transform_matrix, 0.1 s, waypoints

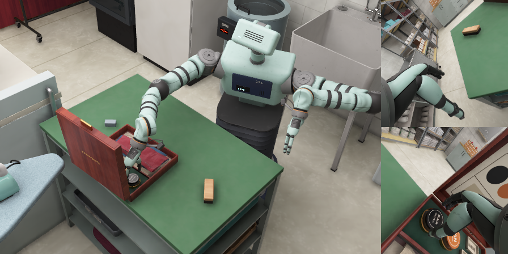R 779 -312 878, 0 0 -100, 95 -33 0, 60, tips 13 2 105, 18 74 106, 3 75 106. L 440 228 937, -1 0 -100, -100 0 1, 81, tips 13 11 103, 18 -89 104, 3 -90 105. Base. Camera 1726 218 2100, -71 -23 -67, -34 94 4
right matrix: 0.325 0.946 -0.001 0.779 0.946 -0.325 -0.002 -0.312 -0.002 0.000 -1.000 0.878; gripper: 0.060; thumb: 0.013 0.002 0.105; index: 0.018 0.074 0.106; middle: 0.003 0.075 0.106
left matrix: -0.003 -1.000 -0.009 0.440 -1.000 0.003 0.000 0.228 0.000 0.009 -1.000 0.937; gripper: 0.081; thumb: 0.013 0.011 0.103; index: 0.018 -0.089 0.104; middle: 0.003 -0.090 0.105
base: 0.000 0.000 0.000

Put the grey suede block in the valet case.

right matrix: 0.326 0.945 0.003 0.757 0.945 -0.326 -0.003 -0.331 -0.002 0.004 -1.000 0.899; gripper: 0.066; thumb: 0.013 0.000 0.105; index: 0.018 0.078 0.106; middle: 0.003 0.079 0.106
left matrix: 0.002 -1.000 -0.003 0.440 -1.000 -0.002 0.000 0.228 0.000 0.003 -1.000 0.936; gripper: 0.080; thumb: 0.013 0.010 0.103
base: 0.000 0.000 0.001
